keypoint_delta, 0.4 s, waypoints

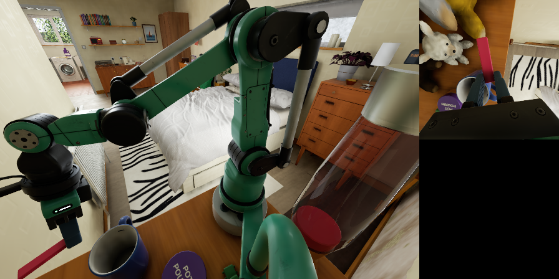R -231 270 119, -12 97 -21, -74 5 67, 17. Camera 405, 0 56 83, 100 0 0

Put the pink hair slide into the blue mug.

R552486509550501530567503492
